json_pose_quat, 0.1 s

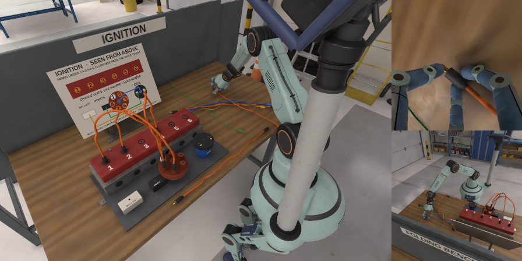R 549 -406 860, 53 -14 -84, -81 21 -54, 26, tips 0 -29 146, 15 8 147, -15 8 147. Base. Camera -45 595 1621, 43 -58 -69, -80 -60 1
{"arm": {"position": [0.549, -0.406, 0.860], "rotation": [0.173, -0.588, 0.758, -0.224], "gripper": 0.026, "thumb": [0.000, -0.029, 0.146], "index": [0.015, 0.008, 0.147], "middle": [-0.015, 0.008, 0.147]}, "base": [0.000, 0.000, 0.000]}

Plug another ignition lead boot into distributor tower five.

{"arm": {"position": [0.548, -0.405, 0.860], "rotation": [0.199, -0.583, 0.746, -0.253], "gripper": 0.023, "index": [0.013, 0.007, 0.147], "middle": [-0.013, 0.008, 0.147]}}
